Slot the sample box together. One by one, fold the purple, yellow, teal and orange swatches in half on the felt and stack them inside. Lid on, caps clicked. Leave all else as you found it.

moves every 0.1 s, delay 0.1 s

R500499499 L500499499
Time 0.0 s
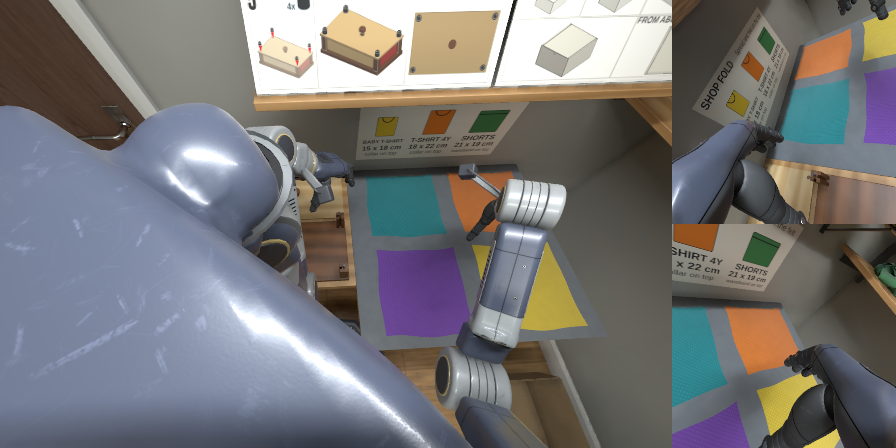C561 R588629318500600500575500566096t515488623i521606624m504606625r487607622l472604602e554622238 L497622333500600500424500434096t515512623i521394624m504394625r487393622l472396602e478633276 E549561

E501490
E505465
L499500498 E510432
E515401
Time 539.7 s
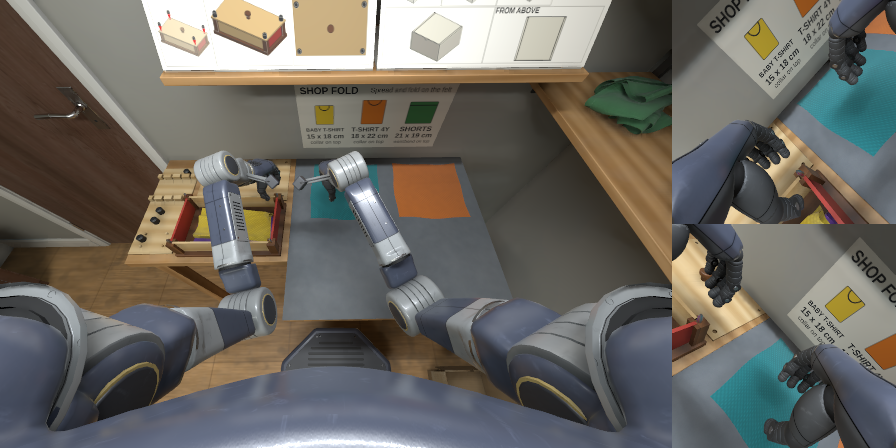C560 R495650363499600503473497596047t515516624i521578625m504578626r487578622l472580610e539627273 L452650364502600502472503404047t515484624i521422626m504422626r487421622l472419609e456629269 E500560

R528503511 L528503511500500500500
R528504511 L527504511
R526505511 L526505511500500500500
R524508512 L524507511
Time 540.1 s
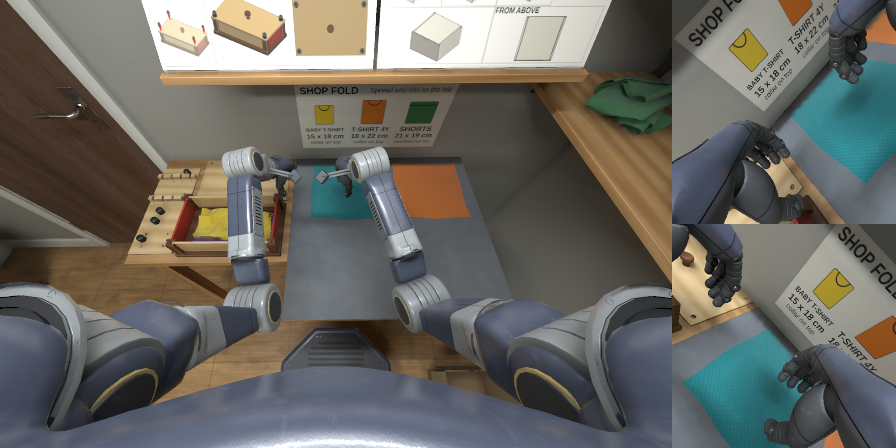C560 R507652368499600502473498596047t515516624i521578625m504578626r487578622l472580610e542627274 L464652369501600502472502404047t515484624i521422626m504422626r487421622l472419609e459628271 E500560

R522510513500501499500 L522509513500500500500
R519513514499501499500 L520513514
R517515515 L518516515
R517517515 L516517515
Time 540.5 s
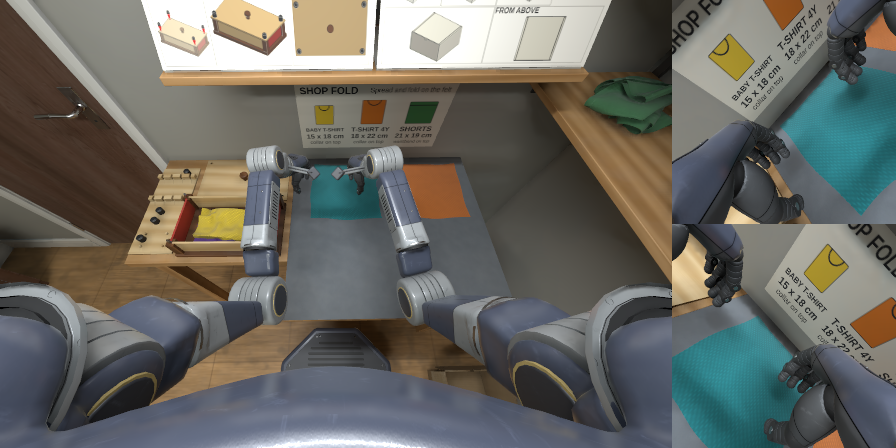C560 R516657374500600501473499596047t515516624i521578625m504578626r487578622l472580610e544626276 L473657375501600501472501404047t515484624i521422626m504422626r487421622l472419609e462625275 E500560

R517518515500500500500 L516517515
R516518515 L516518515
R516518515500500500500 L516518515
R516517516 L515517515
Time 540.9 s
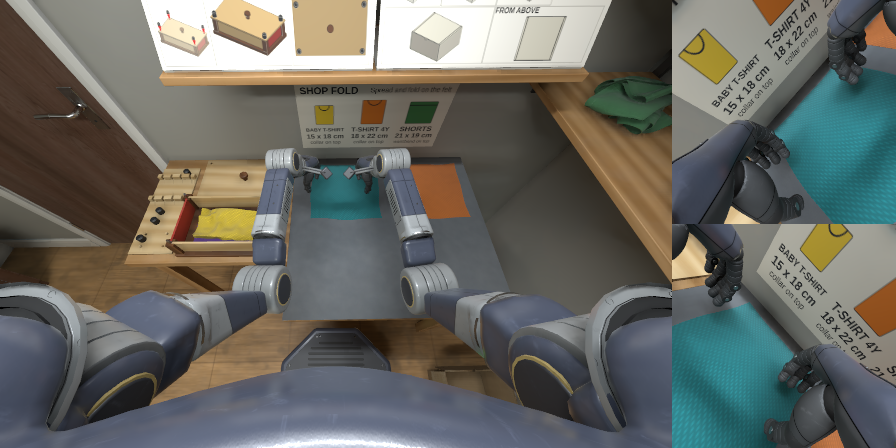C560 R523665381500600500473500596047t515516624i521578625m504578626r487578622l472580610e545624280 L480665382501600501472501404047t515484624i521422626m504422626r487421622l472419609e464622279 E500560

R516517515500500500500 L515517514501500500500
R512513511 L512514512
R509509508 L509509508
R504504503 L504503503
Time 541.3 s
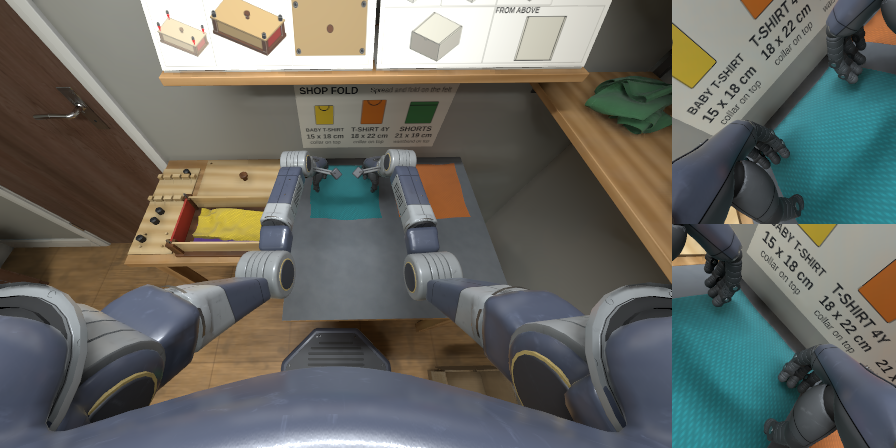C560 R530672387500600499473501596047t515516624i521578625m504578626r487578622l472580610e547621285 L486672388501600501472502404047t515484624i521422626m504422626r487421622l472419609e465618285 E500560

R501500500 L501500499
hold
hold
hold
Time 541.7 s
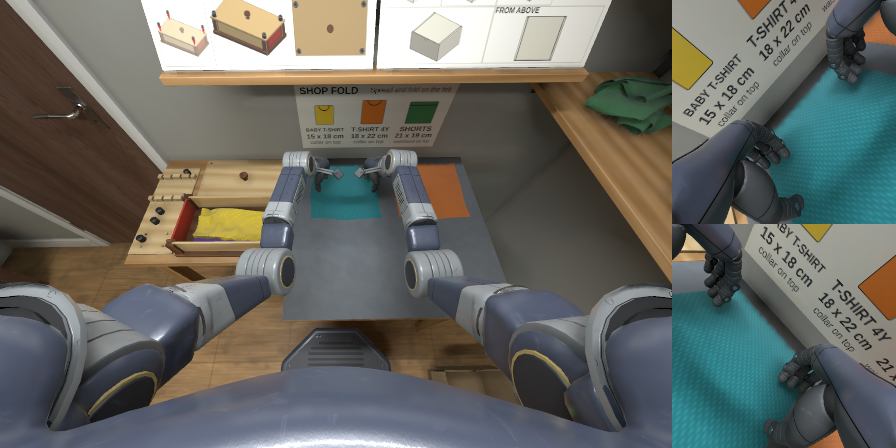C560 R530673388500600500473500596047t515516624i521578625m504578626r487578622l472580610e547620286 L487673389501600502472502404047t515484624i521422626m504422626r487421622l472419609e466617286 E500560

hold
L499500499
R499499499
L499499499
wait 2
R500501499 L499500499
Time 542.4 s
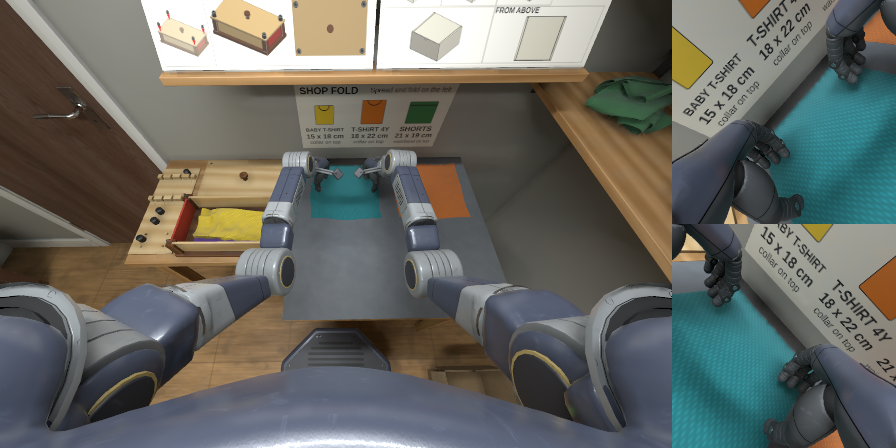C560 R530673388500600500473500596047t515516624i521578625m504578626r487578622l472580610e547620286 L487673389501600502472502404047t515484624i521422626m504422626r487421622l472419609e466617286 E500560

R500502499 L499502499
R499504498 L500504499
R499505498 L500505499
R499507498 L499506498
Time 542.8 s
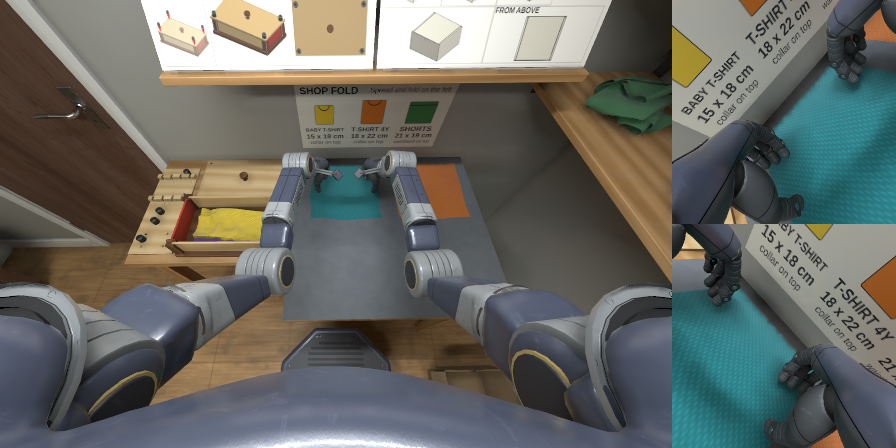C560 R530674388500600500473500596047t515516624i521578625m504578626r487578622l472580610e547620286 L487674389501600502472502404047t515484624i521422626m504422626r487421622l472419609e466617287 E500560

R500506499 L499507498
R500506499 L500507499
R500506499 L500506499
R499506498 L499505499
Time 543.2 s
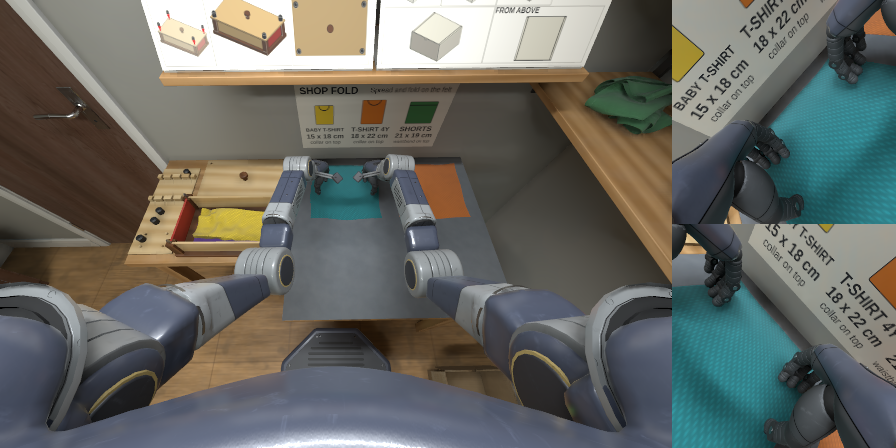C560 R530677388500600500473500596047t515516624i521578625m504578626r487578622l472580610e547620286 L486678389501600502472502404047t515484624i521422626m504422626r487421622l472419609e465617287 E500560

R499506498 L499506498
R499505498 L499505498
R500503499 L499503499
hold
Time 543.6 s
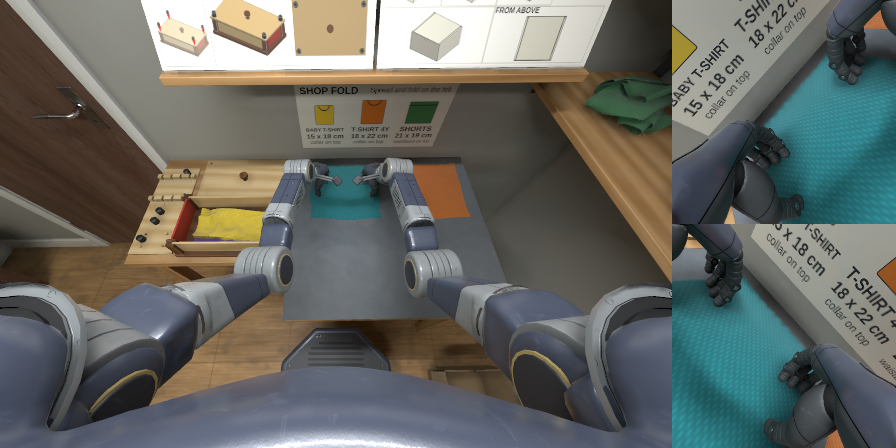C560 R530680388500600500473500596047t515516624i521578625m504578625r487578622l472580610e547620286 L486680389501600502472502404047t515484624i521422626m504422626r487421622l472419609e465617287 E500560

Rm499500500
hold
L500502498
Rt501505500i500496500m500496500r500495500l500498500 Lt500496500i500505500m500505500r500505500l500504500
Ri500495500m500495500l500497500 Lt500495500l500505500
Rr500494500 Li500505500m500506500r500505500l500505500
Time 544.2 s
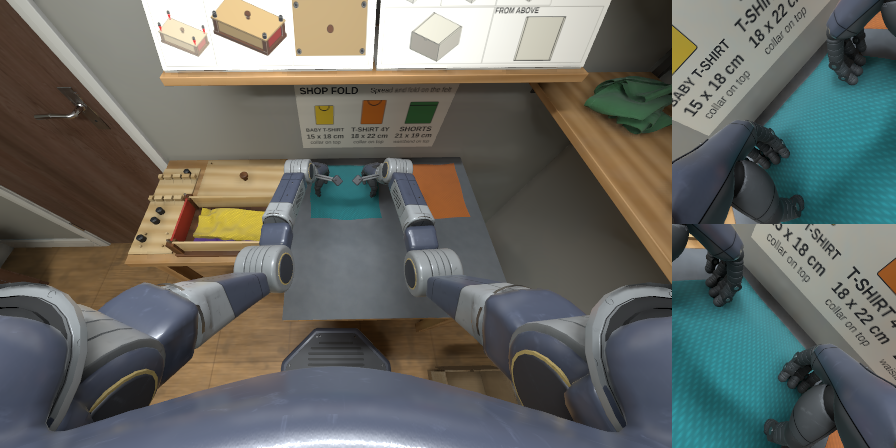C560 R530680388500600500473500596047t515515624i521577625m504577625r487578622l472580610e547620287 L486680389501600502472502404047t515485624i521423626m504423626r487422622l472420609e465617288 E500560

Rt500505500i500495500m500495500r500494500l500497500 Lt500495500i500506500m500506500r500506500l500505500
Ri500495500m500495500r500494500l500497500 Li500506500m500506500r500506500l500505500
Rt500505500m500495500r500494500 Lt500495500i500506500m500506500r500506500l500505500
Rt500506500i500495500m500495500r500494500l500497500 Lt500499500i500506500m500506500r500506500l500505500
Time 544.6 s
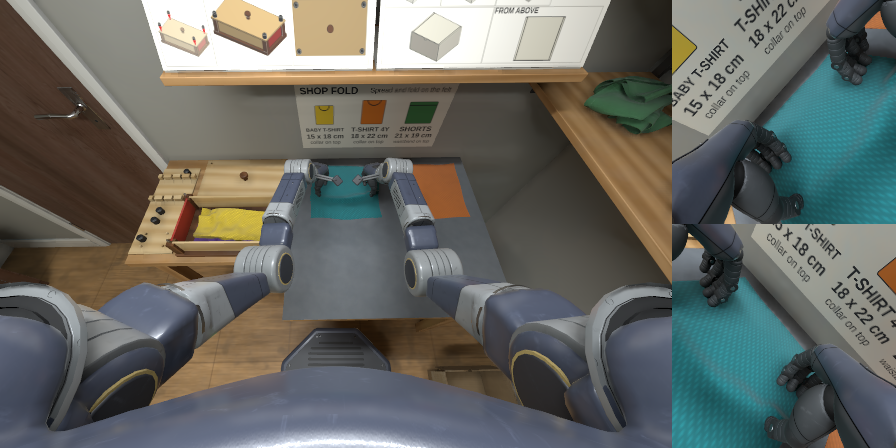C560 R530680389500600500473500596038t515518625i521571625m504571625r487570622l472576610e547620287 L486680389501600502472502404038t515483624i521431626m504431626r487430622l472427609e465617288 E500560

R500502499i500495500m500495500r500494500l500497500 Li500506500m500506500r500506500l500505500
Rt500507500i500495500m500495500r500494500l500496500 Li500506500m500506500r500506500l500505500
Rt500503499i500495500m500495500r500494500l500496500 Li500506500m500506500r500506500l500505500
Ri500495500m500495500r500494500l500496500 Li500506500m500506500r500506500l500505500
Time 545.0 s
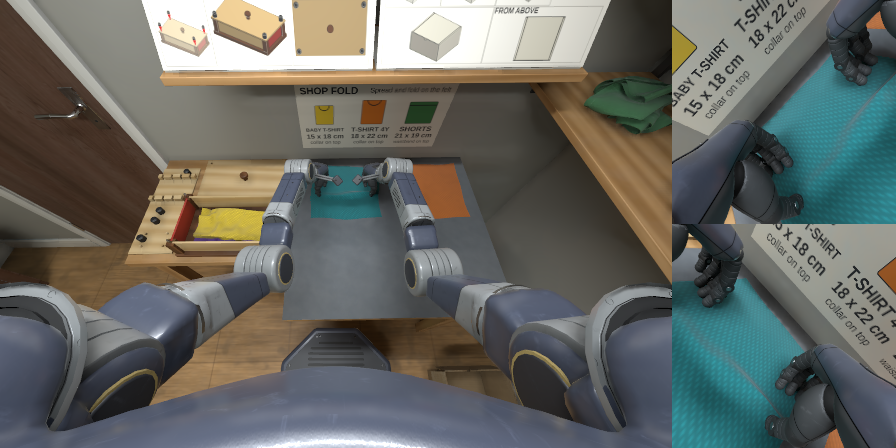C560 R530680388500600500473500596031t515520625i521565625m504566625r487562622l472572610e547620287 L486680389501600502472502404031t514483624i521438626m504438626r487437622l472433609e465617288 E500560

Ri500495500m500495500r500494499l500495500 Li500506500m500506500r500506500l500505500
Ri500494500m500495500r500494499l500494500 Li500506500m500506500r500506500l500505500
Ri500494500m500495500r500494500l500494499 L499502498i500507500m500506500r500506500l500505500
Ri500494500m500494500r500495500l500494499 Li500507499m500507499r500506499l500505500
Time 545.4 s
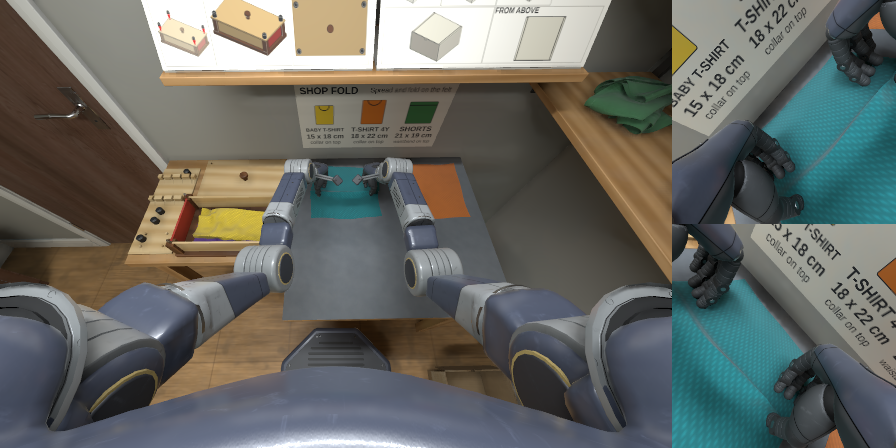C560 R530680389500600500473500596023t515522624i521560626m504560626r487555621l472567610e547619287 L486680389501600502472502404025t515484625i521444626m504444626r487444622l472439609e465617288 E500560

Ri499492499m500494499r500495500l500494500 Li500507498m500507499r500506499l500505500
Ri499492499m500494500r500495500 Lt500493500i500502499m501502499r500505500l500507500
Ri500491499m500495500l501495500 Lt501480497i499507497m501503498l500507500
Ri500493498m500495500l501494500 Lt503466491i498513494m501506496
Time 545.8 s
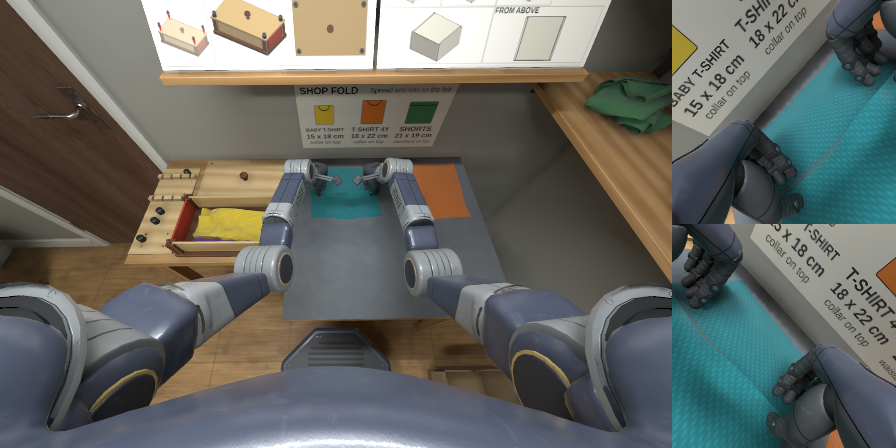C560 R530680389500600501473499596016t515522624i521555626m504553625r487549622l472559609e547620287 L486680389501600502472502404016t515482624i521452624m504452625r487451622l472446609e465617288 E500560

Rt500503501l501494500 Lt504460485i498519491m501510495l501503500
Rt501517497i499492497m500496498l500492500 Lm501509496
Rt503531491i499489495m501493496 Lt504469486m500507497
Rt505541484i498484492m501489495 Lt504468486i497517491
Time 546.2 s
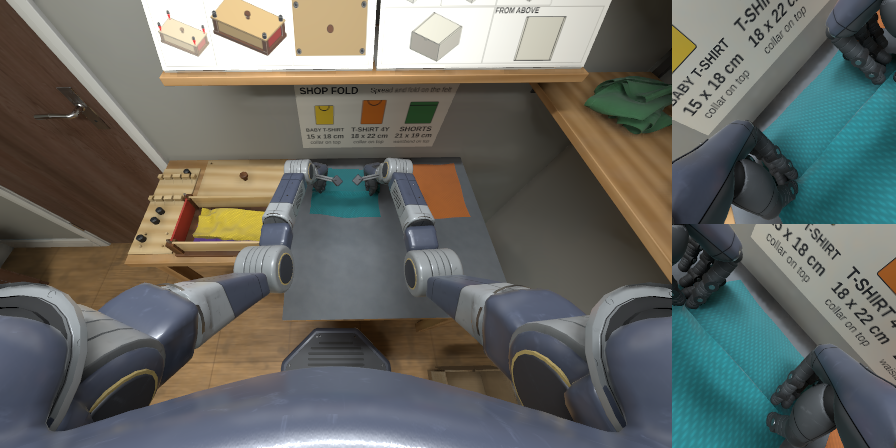C560 R530680388500600500473500596006t515524625i520543623m504548625r487547622l472552610e547620287 L486680389501600502472502404000t515468623i521455624m505457622r487453622l472451609e465617288 E500560

R500501499 Lt505467486m501505498
Lt505467485
Rt504537483 Lm500506497
Lt505467485
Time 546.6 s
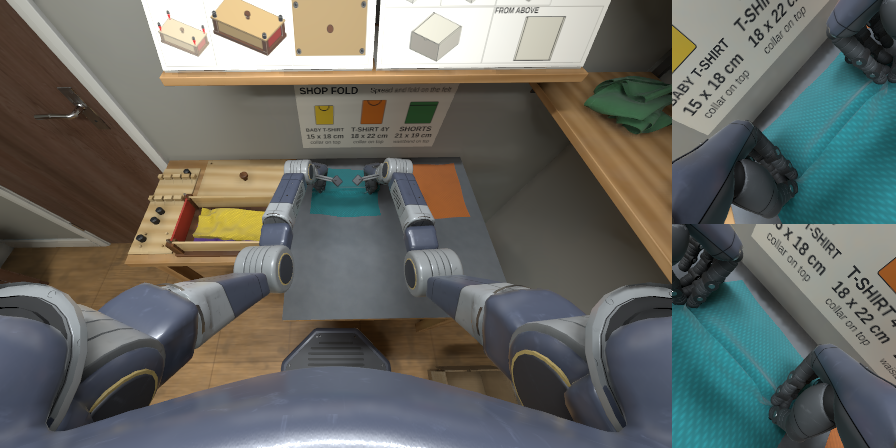C560 R530680388500600500473500596000t515530624i520544623m506544624r487547622l472549609e547620287 L486680389501600502472502404000t515467623i521455624m505457623r487453622l473451609e465617288 E500560

Rt504537483
hold
hold
R500500499 L500499499
R500498499 L500497499
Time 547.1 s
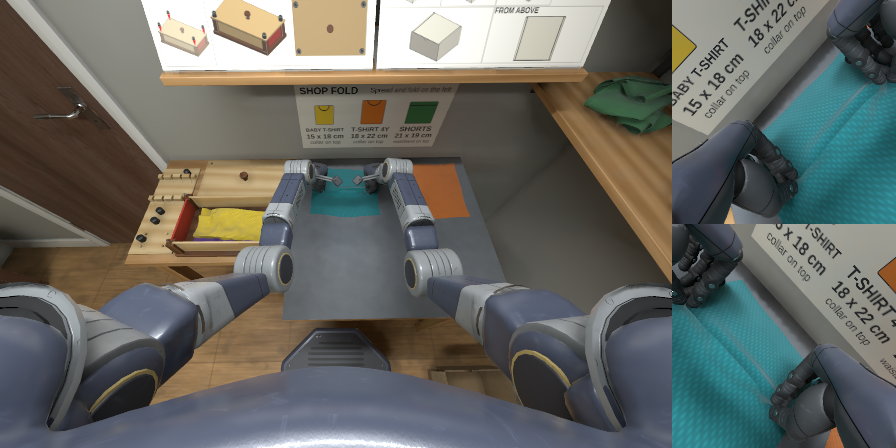C560 R530680388500600500473500596000t515531624i521544624m507544624r487547622l472549609e547620287 L486680389501600502472502404000t515467623i521455624m506457623r487453622l473451609e465617288 E500560

R500495499 L500494499
R500492498 L499492498
R500491498 L499491498
R500491498 L500491498
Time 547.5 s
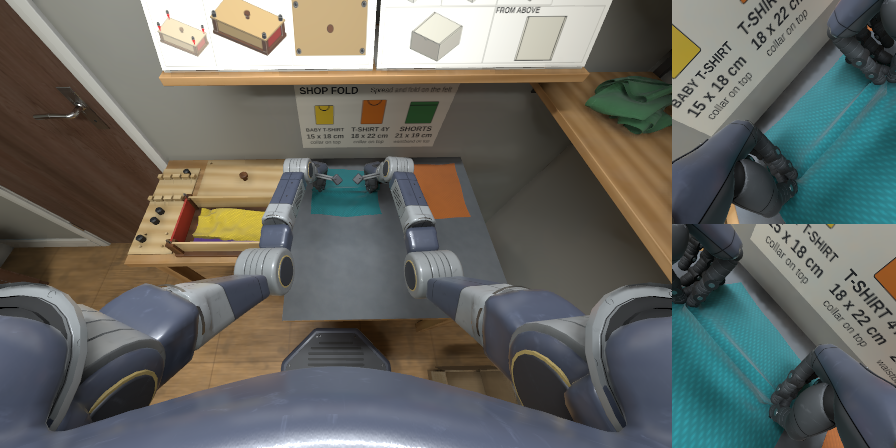C560 R530678388500600500473500596000t516532624i521545624m507544624r487547622l472549609e547620286 L486678388501600502472502404000t515467623i521455624m506456624r487453622l473451609e465617286 E500560

R500491498 L500491499
R500491499t504536483 L500492498
R499491499 L500491499
R499491499 L500491498
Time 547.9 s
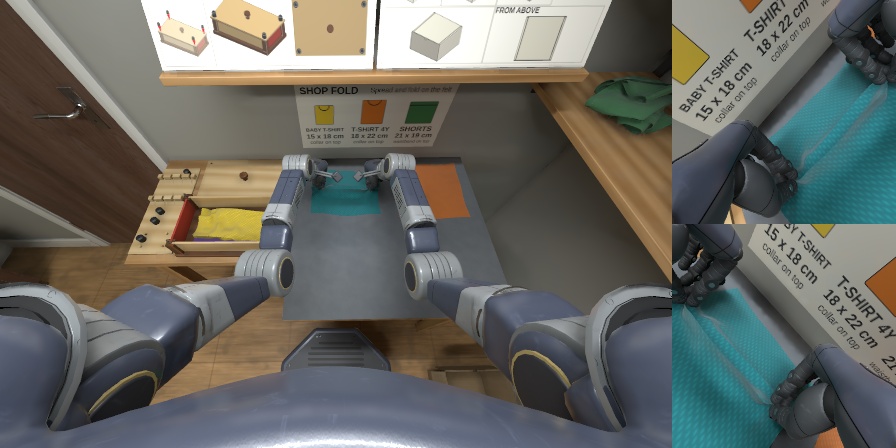C560 R530675387500600500473500596000t516532624i521545624m507544624r487547622l472549609e547621285 L486675388501600502472502404000t514467623i521455624m506456624r487453622l473451609e465618286 E500560

R500492498 L500491498
R500492498 L500493498
R500494498 L499494499
R500495499 L499495499
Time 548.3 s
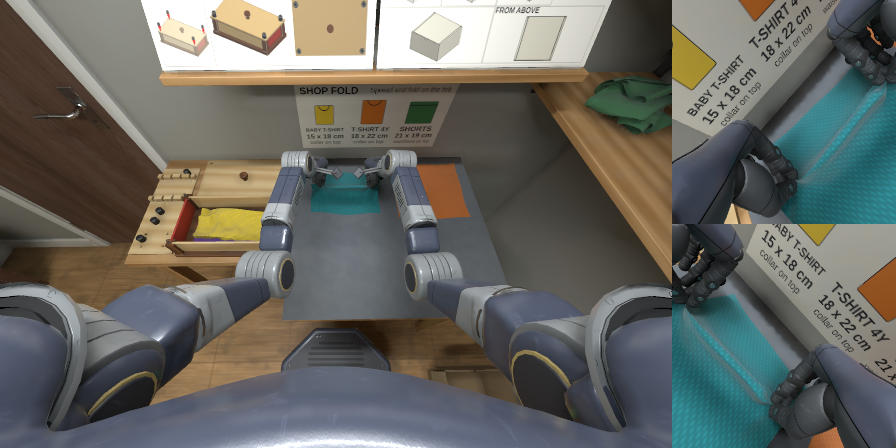C560 R530671387500600500473500596000t516532624i521546624m507544624r487547622l472549609e547621285 L486672388501600502472502404000t514466623i521455624m506456624r487453622l473451609e465618285 E500560

hold
Lt505468485
R500499499
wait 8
R500496498 L500496498e504498501
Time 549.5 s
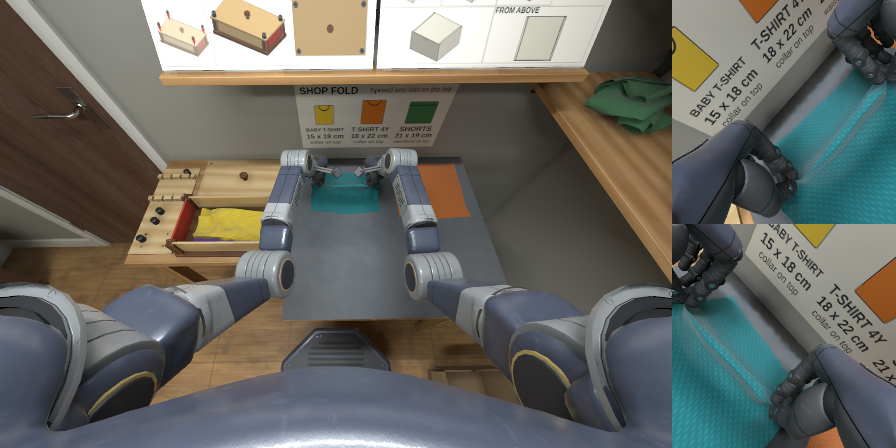C560 R530671387500600500473500596000t516532624i521546624m507544624r487547622l472549609e547621285 L486671388501600502472502404000t514466623i521455624m506456624r487453622l473451609e465618285 E500560

R500493498 L500492498
R500489498 L500488498
R500486497e496499501 L500487497499500500500
R499485497 L500486496
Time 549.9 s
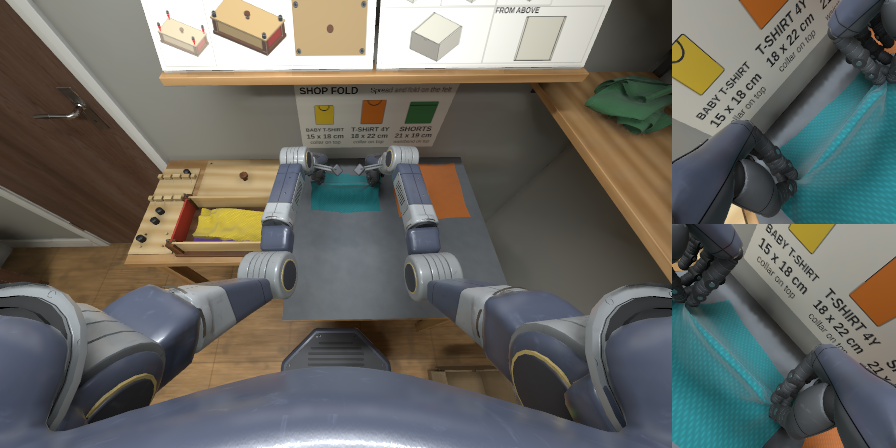C560 R530667387500600500473500596000t516532624i521546624m507544624r487547622l472549609e547621285 L486667388501600502472502404000t514466623i521455624m506456624r487453622l473451609e467618285 E500560

R499485497 L500485497
R500485497 L499485497499500501500
R500486496 L499485496
R500486495 L500486496499500500500
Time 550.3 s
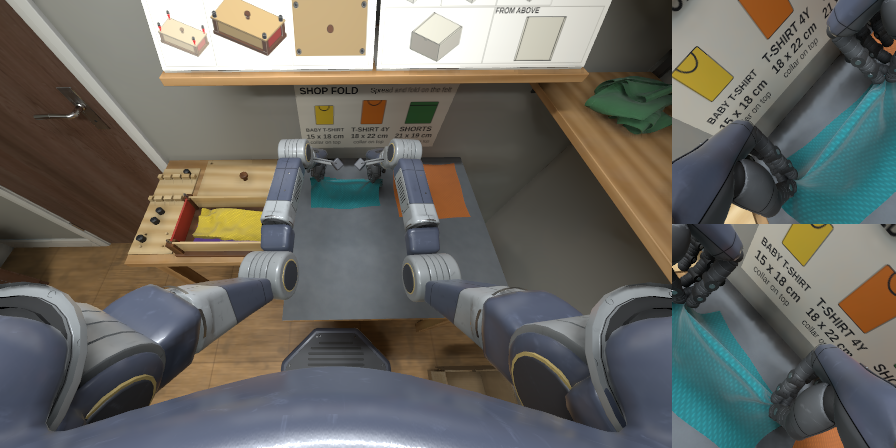C560 R530661386500600500473500596000t516532624i521546624m507544624r487547622l472549609e546621285 L486661387500600500472500404000t514466623i521455624m506456624r487453622l473451609e467618285 E500560

R500486494 L500487495
R500486494 L500486494
R500487494 L499486493
R500487493 L500487493
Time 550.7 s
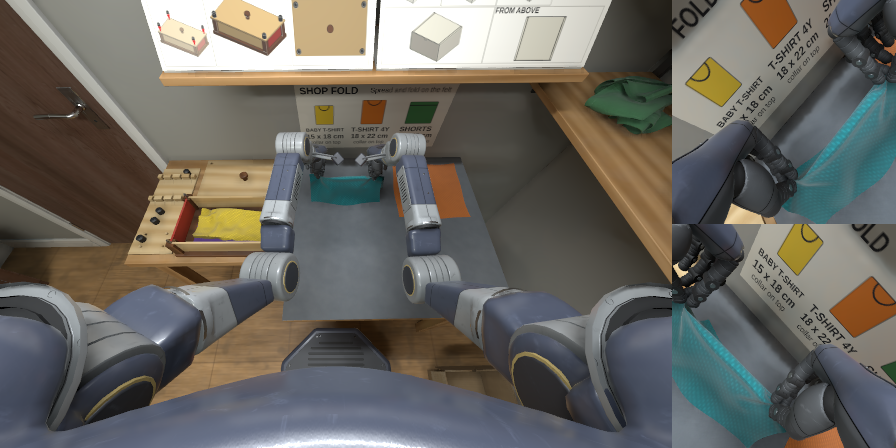C560 R530655384500600500473500596000t516532624i521546624m507544624r487547622l472549609e546621284 L486655385500600500472500404000t514466623i521455624m506456624r487453622l473451609e468618284 E500560

R499487492 L500487492
R499487492 L500488491
R500489491 L499489491
R500490489 L499490490
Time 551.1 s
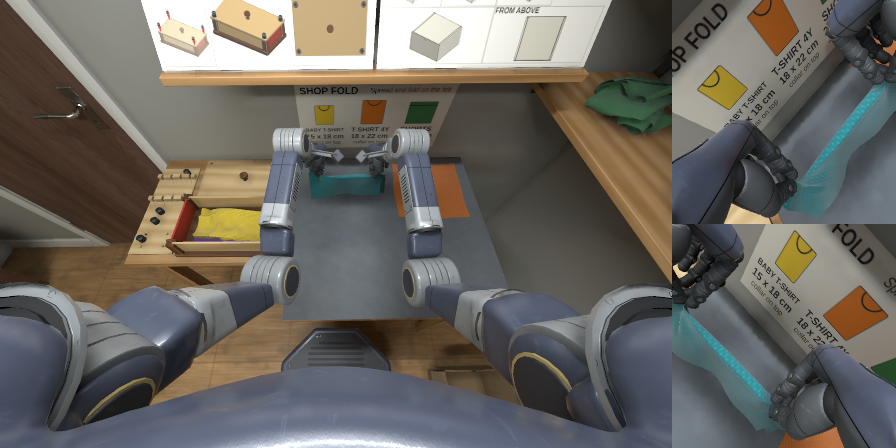C560 R529650381500600500473500596000t516532624i521546624m507544624r487547622l472549609e546622283 L486650381500600500472500404000t514466623i521455624m506456624r487453622l473451609e468619283 E500560

R500491489 L500491489
R500492489 L500492488
R500494488 L500493488
R500495486 L500495487
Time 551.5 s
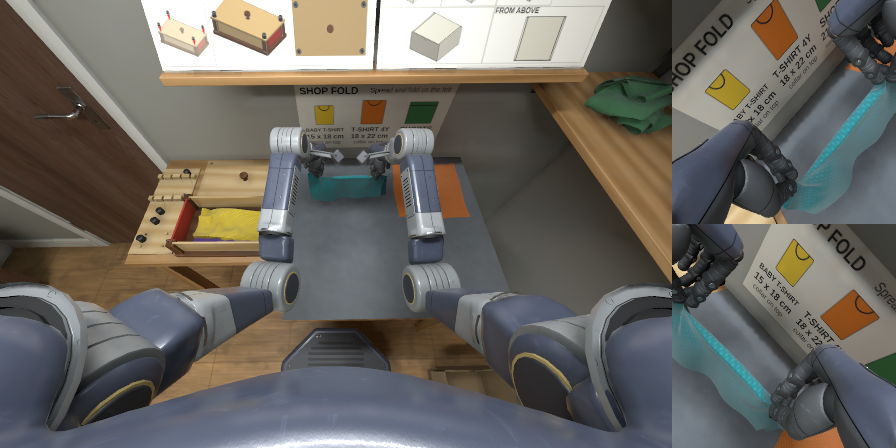C560 R530647376500600500473500596000t516532624i521546624m507544624r487547622l472549609e546624280 L486647377500600500472500404000t514466623i521455624m506456624r487453622l473451609e468621280 E500560

R500496486 L500497486
R499497485 L500497485
R499497485 L499497485
R500498485 L499497485
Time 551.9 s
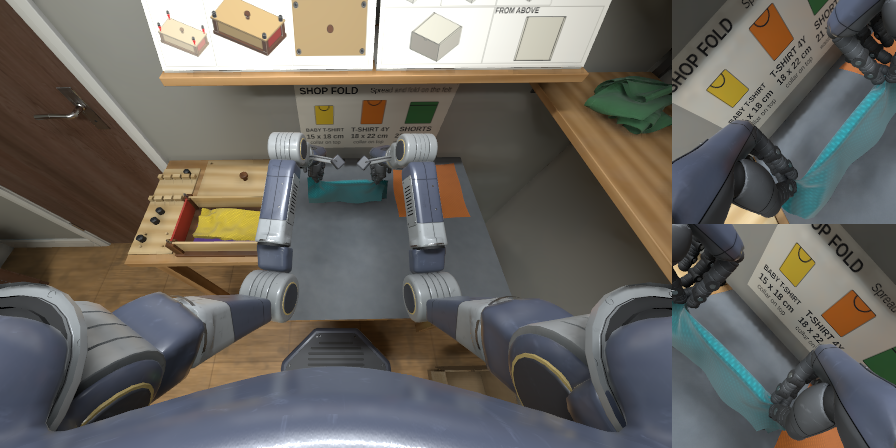C560 R529645370500600500473500596000t516532624i521546624m507544624r487547622l472549609e546626276 L486645371500600500472500404000t514466623i521455624m506456624r487453622l473451609e467623276 E500560

R500498485 L500498485
R500498485 L500498485
R500498485 L500499485
R500499485 L500499485
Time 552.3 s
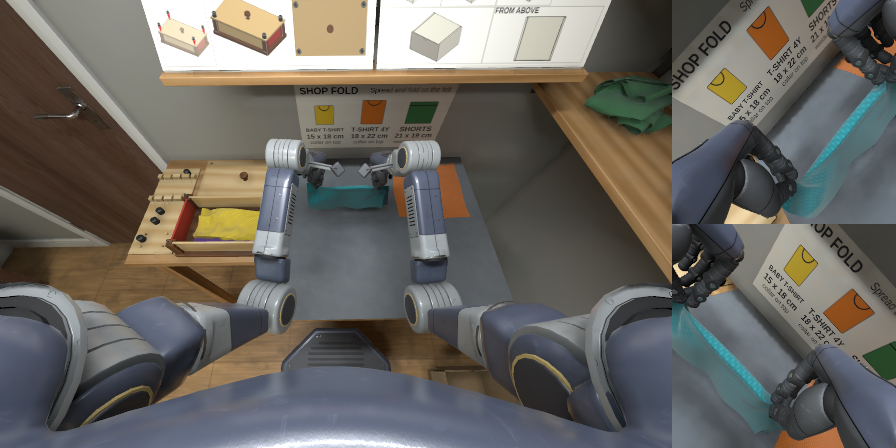C560 R530644364500600500473500596000t516532624i521546624m507544624r487547622l472549609e547628272 L486645365500600500472500404000t514466623i521455624m506456624r487453622l473451609e466625272 E500560

R500499486 L499499485
R500500486 L499500485
R500501485 L500501486
R500502485 L500501486
